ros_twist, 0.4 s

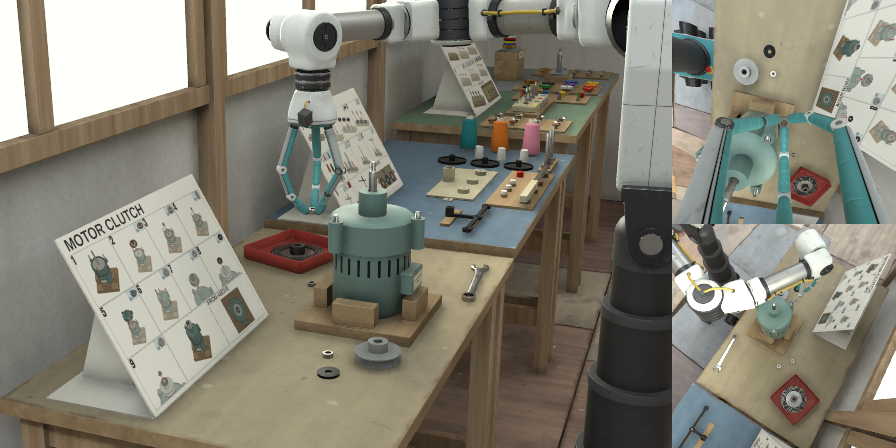R 551 -66 244, 0 0 -100, 94 -34 0, 12, tips 0 -12 199, 11 6 199, -11 7 199. Base. Camera 59 1417 696, 28 -91 -29, -96 -29 1

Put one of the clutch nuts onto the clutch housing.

twist: {linear: {x: -0.018, y: -0.042, z: 0.026}, angular: {x: 0.01, y: 0.00, z: 0.71}}
gripper: {position: 0.000}
thumb: {thumb_x: 0.000, thumb_y: 0.000, thumb_z: 0.000}
index: {index_x: 0.000, index_y: 0.000, index_z: 0.000}
middle: {middle_x: 0.000, middle_y: 0.000, middle_z: 0.000}
cmd_vel: {linear: {x: 0.000, y: 0.000}, angular: {z: 0.000}}
